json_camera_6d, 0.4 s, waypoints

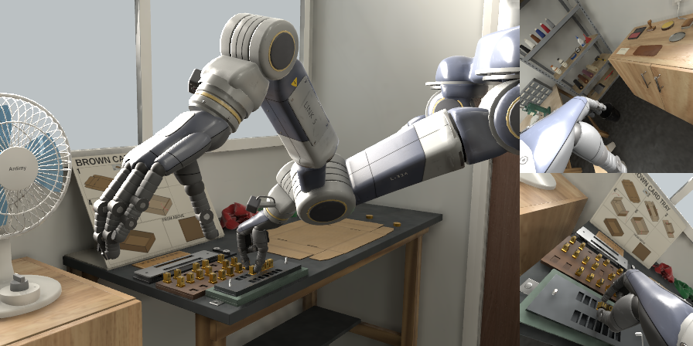R -17 208 1155, -1 99 17, -72 -13 69, 6, tips 15 32 124, 17 60 126, 6 45 63, -10 43 56, -22 42 50. L -107 68 556, -1 99 13, 85 -6 52, 96, tips 15 12 123, 21 -106 124, 4 -106 125, -13 -107 122, -28 -104 102. Base. Camera 406, 1 -99 -13
{"right": {"position": [-0.017, 0.208, 1.155], "rotation": [-0.697, 0.114, -0.708, -0.717, -0.125, 0.685], "gripper": 0.006, "thumb": [0.015, 0.032, 0.124], "index": [0.017, 0.060, 0.126], "middle": [0.006, 0.045, 0.063], "ring": [-0.010, 0.043, 0.056], "little": [-0.022, 0.042, 0.050]}, "left": {"position": [-0.107, 0.068, 0.556], "rotation": [-0.521, -0.117, 0.845, 0.853, -0.062, 0.517], "gripper": 0.096, "thumb": [0.015, 0.012, 0.123], "index": [0.021, -0.106, 0.124], "middle": [0.004, -0.106, 0.125], "ring": [-0.013, -0.107, 0.122], "little": [-0.028, -0.104, 0.102]}, "base": [0.000, 0.000, 0.000]}

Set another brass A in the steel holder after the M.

{"right": {"position": [-0.019, 0.192, 1.153], "rotation": [-0.698, 0.110, -0.708, -0.716, -0.121, 0.687], "gripper": 0.008, "thumb": [0.015, 0.030, 0.124], "index": [0.016, 0.064, 0.126], "middle": [0.006, 0.042, 0.070], "ring": [-0.010, 0.042, 0.060], "little": [-0.021, 0.040, 0.057]}, "left": {"position": [-0.107, 0.068, 0.555], "rotation": [-0.521, -0.117, 0.845, 0.853, -0.062, 0.517], "gripper": 0.096, "thumb": [0.015, 0.012, 0.123], "index": [0.021, -0.106, 0.124], "middle": [0.004, -0.106, 0.125], "ring": [-0.013, -0.107, 0.122], "little": [-0.028, -0.104, 0.102]}, "base": [-0.001, 0.000, 0.000]}
